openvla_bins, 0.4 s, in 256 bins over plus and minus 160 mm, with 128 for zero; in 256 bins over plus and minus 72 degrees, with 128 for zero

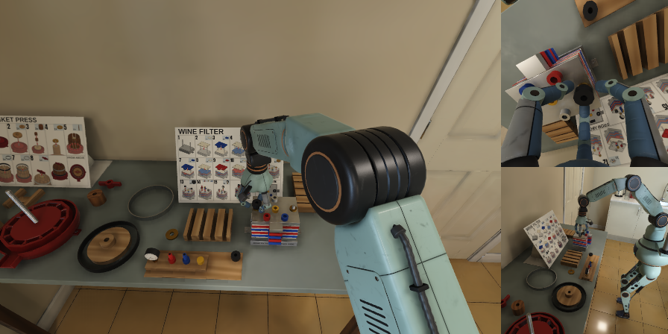R 19 118 753, 1 77 64, -55 -53 65, 38, tips 0 -27 147, 23 14 147, -23 13 146. Base. Head 1 40. Camera 1567, 0 -77 -64

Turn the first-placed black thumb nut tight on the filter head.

128 128 128 127 62 74 67 128 128 128 128 128 128 128 128 128 128 128 128 128 128
